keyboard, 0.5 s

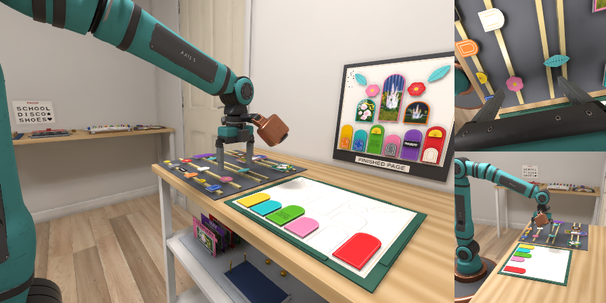R 29 193 656, 1 100 -1, 79 0 62, 108. Base. Camera 249, 0 23 97, 100 -1 0

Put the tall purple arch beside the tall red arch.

> a49 r1 w104
